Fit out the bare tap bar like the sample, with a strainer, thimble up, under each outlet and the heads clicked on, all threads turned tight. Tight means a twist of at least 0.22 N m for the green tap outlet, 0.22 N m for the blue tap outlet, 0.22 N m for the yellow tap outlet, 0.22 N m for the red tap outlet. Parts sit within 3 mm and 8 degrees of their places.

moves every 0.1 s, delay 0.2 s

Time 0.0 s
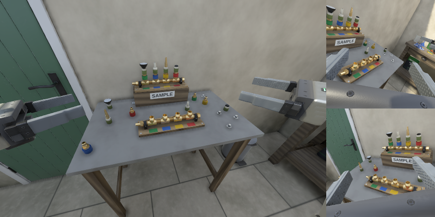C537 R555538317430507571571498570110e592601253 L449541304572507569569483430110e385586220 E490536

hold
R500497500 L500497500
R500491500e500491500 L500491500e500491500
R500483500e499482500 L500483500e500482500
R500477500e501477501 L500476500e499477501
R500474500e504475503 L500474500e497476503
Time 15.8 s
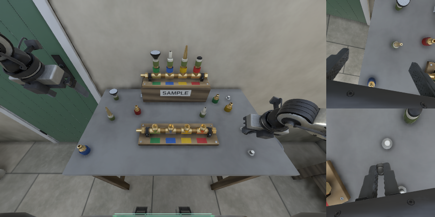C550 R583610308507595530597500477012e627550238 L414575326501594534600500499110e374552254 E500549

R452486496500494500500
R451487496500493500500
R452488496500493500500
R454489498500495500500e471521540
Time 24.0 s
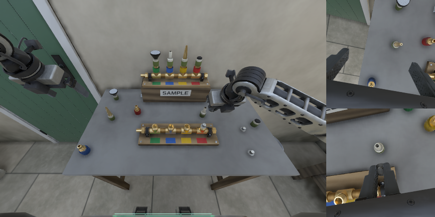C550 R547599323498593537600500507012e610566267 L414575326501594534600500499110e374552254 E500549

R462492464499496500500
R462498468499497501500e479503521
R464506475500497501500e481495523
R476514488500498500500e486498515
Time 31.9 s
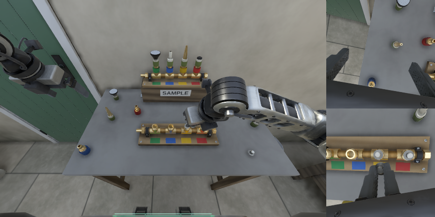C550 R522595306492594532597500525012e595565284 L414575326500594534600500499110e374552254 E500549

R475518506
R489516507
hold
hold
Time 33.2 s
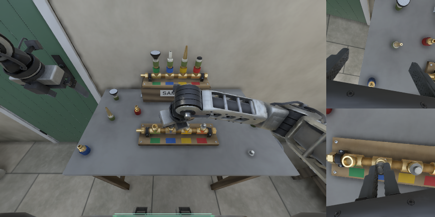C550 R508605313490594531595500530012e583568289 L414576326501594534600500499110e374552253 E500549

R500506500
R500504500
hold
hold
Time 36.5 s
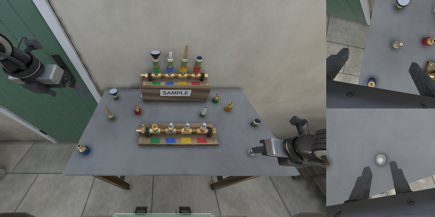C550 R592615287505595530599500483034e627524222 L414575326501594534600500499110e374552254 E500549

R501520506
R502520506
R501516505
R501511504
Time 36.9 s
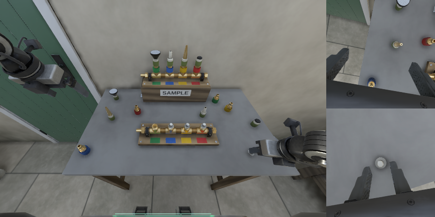C550 R592621288505595530599500483034e628529227 L414575326501594534600500499110e374552254 E500549

hold
hold
R500500500
hold
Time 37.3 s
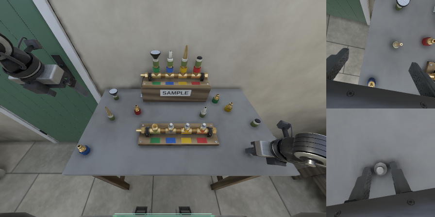C550 R593625290505595530599500483034e629531229 L414575326501594534600500499110e374552254 E500549

R500500500500500500476
hold
hold
hold
R499498500
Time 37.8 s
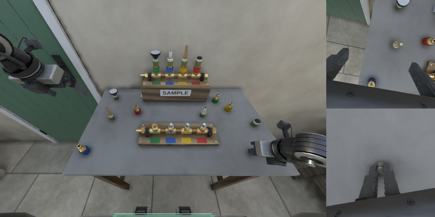C550 R593625290505595530599500483012e629531229 L414575326501594534600500499110e374552254 E500549

R493488502
R485477504500499500500
R470476507500497500500
R456480511500495500500
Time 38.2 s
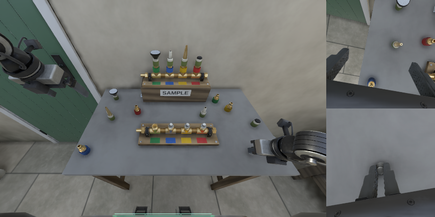C550 R589620291505595530599500484012e628531228 L414575326501594534600500499110e374552254 E500549

R449485515500494500500
R447488516500494500500
R446489514500493500500
R446490511500493500500e478538550
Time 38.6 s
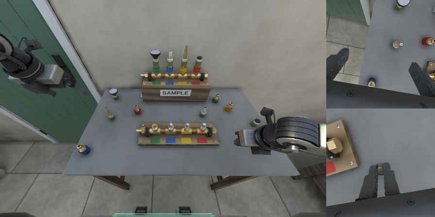C550 R569613297503595531600500492012e627545242 L414575326500594534600500499110e374552254 E500549

R445490507500493500500
R444490503500492500500
R444489501500492501500
R445489501500492501500
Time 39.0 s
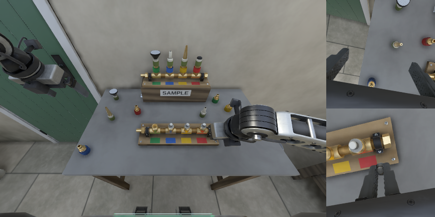C550 R545608300499595531600500503012e615561264 L414575326500594534600500499110e374552254 E500549

R445489503500492500500
R444489505500492500500e448503544
R444489506500492501500e450485543
R445489507500493501500e451480538
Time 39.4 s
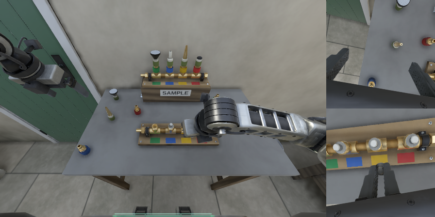C550 R521604302496595531599500515012e593568283 L414575326500594534600500499110e374552254 E500549

R446492509500494500500e450488528
R450495510500495500500
R462502510
R477507510500498501500
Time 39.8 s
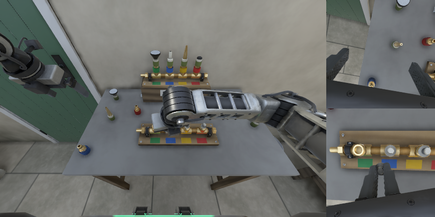C550 R498600305493595530597499524012e572563296 L414576326500594534600500499110e374552253 E500549

R490507506
R497503502
hold
hold
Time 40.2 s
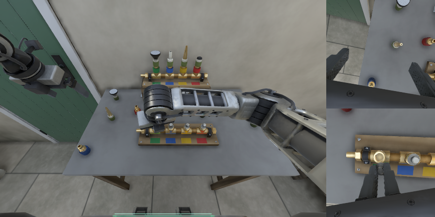C550 R491603308492595530597500526012e566563297 L414576326501594534600500499110e374552253 E500549

R499502506
R497504512501500500500
R496506512
R497507509
R499507505
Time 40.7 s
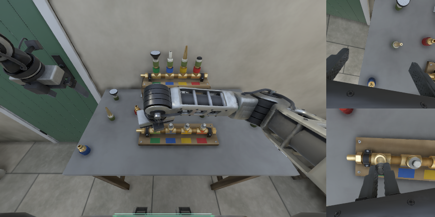C550 R490604312492595531597500526012e566563297 L414576326501594534600500499110e374552253 E500549

R500506501
R500506500
R500506500
R500504500
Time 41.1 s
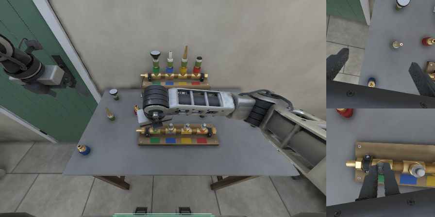C550 R490607313492595531597500526012e566564297 L414576326501594534600500499110e374552253 E500549

hold
hold
R500500500500500500540
R500500500500500500540
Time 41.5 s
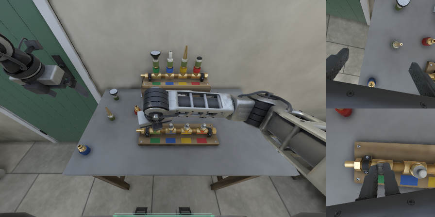C550 R490608313492595531597500526012e566565297 L414576326501594534600500499110e374552253 E500549

R500500500500500500534
hold
R502493498
R505481495
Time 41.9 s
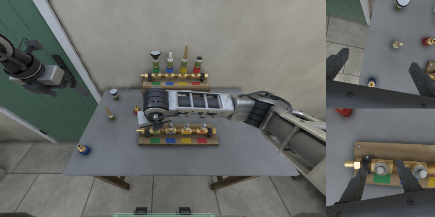C550 R490608313492595531597500526054e566565297 L414576326501594534600500499110e374552253 E500549

R516474497500499499500
R532474503499496497500
R544483511497494496500
R548494517496493495500
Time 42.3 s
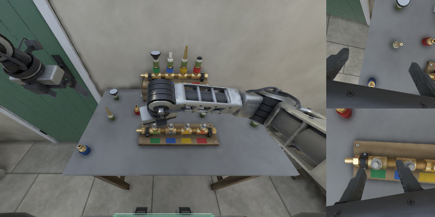C550 R497599313493595530596498528054e572560297 L414576326501594534600500499110e374552253 E500549

R549503520496493495500
R550505521496492495500
R550505522496492495500
R550505522495491495500
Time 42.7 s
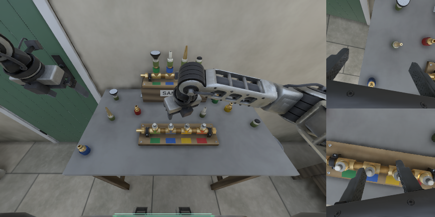C550 R519598320497597524592494539054e590556291 L414576326501594534600500499110e374552253 E500549

R550506521495491496500
R550506521495491497500
R549506521495490497500
R549505521495490497500
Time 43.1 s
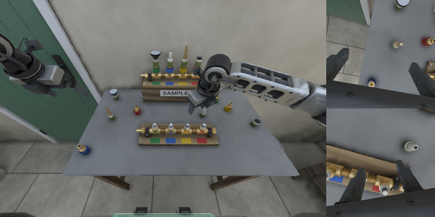C550 R543601331500599515584492553054e602552283 L414576326501594534600500499110e374552253 E500549

R549505521495491498500
R549505521495491499500
R549505521495491499500
R549505521495491499500
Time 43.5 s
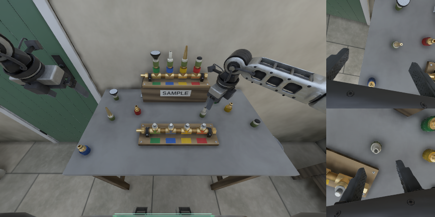C550 R562603339500600508577495563054e608550279 L414576326501594534600500499110e374552253 E500549

R548507521496492500500
R546509520497493500500
R538512517498494500500
R526516512
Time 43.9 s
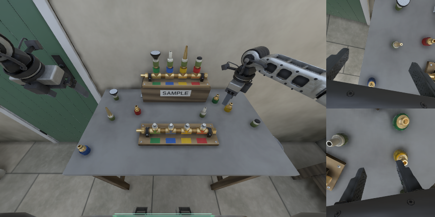C550 R583606347500600501569500572054e608549279 L414576326501594534600500499110e374552253 E500549

R515514506
R506507502500500499500
hold
R499500500
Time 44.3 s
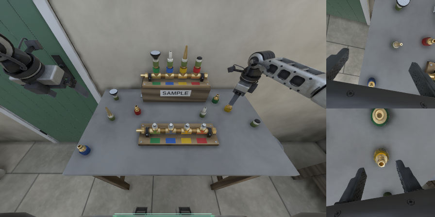C550 R591611351500600500567500574054e606550280 L414576326501594534600500499110e374552253 E500549

hold
R500506500
R500517500
R500527501
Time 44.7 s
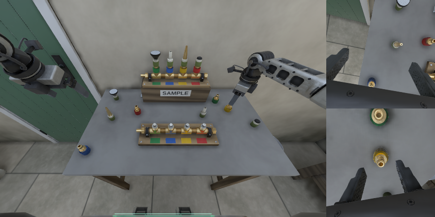C550 R591612351500600500567500574054e606550280 L414576326501594534600500499110e374552253 E500549

R499532501
R499529501
R500522500
R500514500
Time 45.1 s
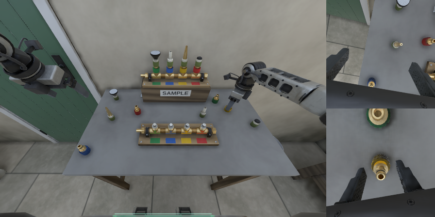C550 R591625351500600500567500574054e603555281 L414576326501594534600500499110e374552253 E500549

hold
hold
hold
hold
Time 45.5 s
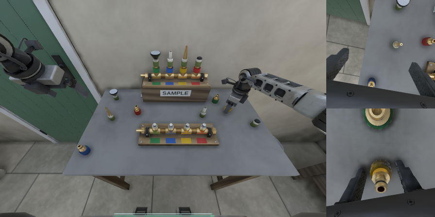C550 R591628351500600500567500574054e602557282 L414576326501594534600500499110e374552253 E500549

R500500500500500500460
R500500500500500500460
R500500500500500500460
R500500500500500500490
R500498500500500500490
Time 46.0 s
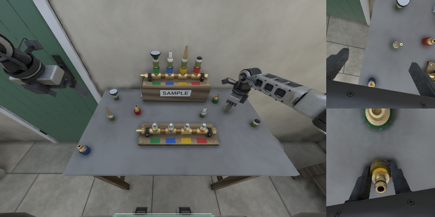C550 R591628351500600500567500574033e603557282 L414576326501594534600500499110e374552253 E500549

R497486499500500500490
R493473497500497500500
R483466491500483500500
R472468485500468500500
R466476483500458500500
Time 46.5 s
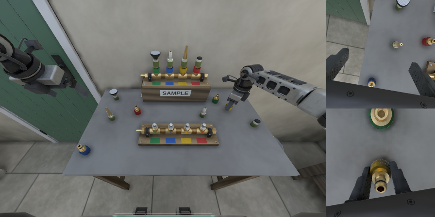C550 R587618349500600500559500581033e606553280 L414576326501594534600500499110e374552253 E500549

R465485482499453500500
R466489482499451500500
R468491483499450500500
R469492484499450500500
